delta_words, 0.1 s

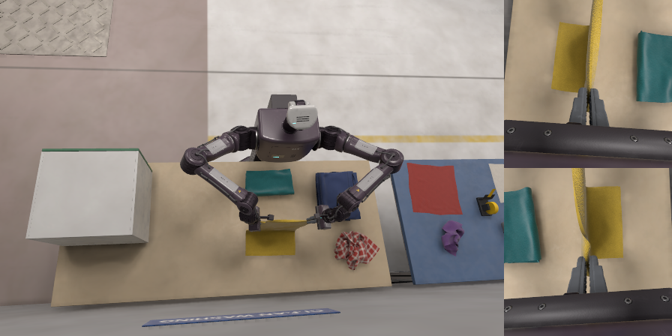R 193 1517 253, 33 94 1, 4 0 -100, 4. L 451 1516 264, -44 90 -2, -4 0 100, 4. Base. Camera 2686, 10 94 33, 99 -10 0

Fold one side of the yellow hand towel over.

R left 1 down 27 away 30 tipaway 0 close 4 L down 28 away 30 tipaway 0 close 2 B500500500
